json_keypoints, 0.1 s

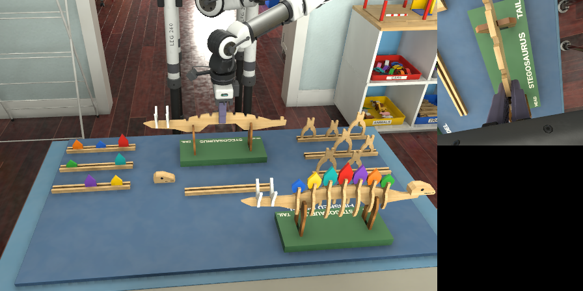R 619 -6 144, 0 0 -100, -100 0 0, 6. Base. Camera 1569 -99 739, -81 7 -59, 8 100 1
{"arm": {"points": [619.2, -6.0, 263.6, 632.0, -5.7, 143.6, 606.2, -5.8, 143.6]}, "base": [0.0, 0.0, 0.000]}

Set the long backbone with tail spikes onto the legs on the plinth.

{"arm": {"points": [619.2, -4.9, 262.4, 639.5, -4.6, 142.4, 598.7, -4.8, 142.4]}}
